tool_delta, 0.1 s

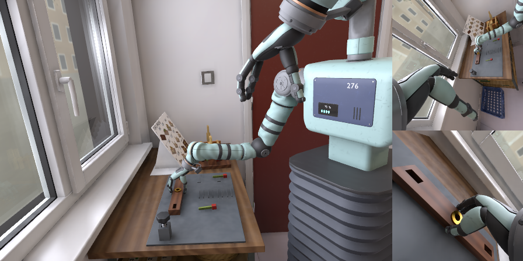R -117 529 944, 0 100 0, -100 0 3, 39, tips 14 17 106, 20 69 107, 3 69 109. L 124 63 417, 0 100 0, 72 0 -70, 81, tips 13 10 103, 18 -89 104, 3 -90 105. Base. Camera 557, -2 27 96, 100 8 0

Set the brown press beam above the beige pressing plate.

R500500501500500500485t498521496i500493500m500491500 L500500500 B500500500
